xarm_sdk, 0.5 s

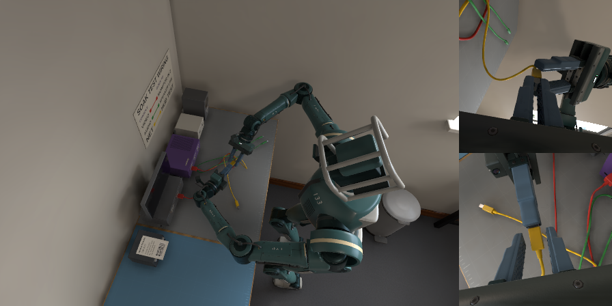R 463 -157 130, 25 57 -78, 91 -41 0, 28. L 477 -126 122, -40 -91 -6, -3 -5 100, 7. Base. Camera 373 539 1271, 9 -54 -84, -98 -21 4
right.set_servo_cartesian([463.4, -157.0, 129.7, -179.9, -38.8, 65.9])
right.set_gripper_position(216)
left.set_servo_cartesian([476.5, -126.0, 122.5, 93.6, -0.4, -23.7])
left.set_gripper_position(53)
base.move(0.0, 0.0, 0.0)

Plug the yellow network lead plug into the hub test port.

right.set_servo_cartesian([463.4, -158.6, 130.6, -180.0, -38.8, 66.2])
left.set_gripper_position(0)
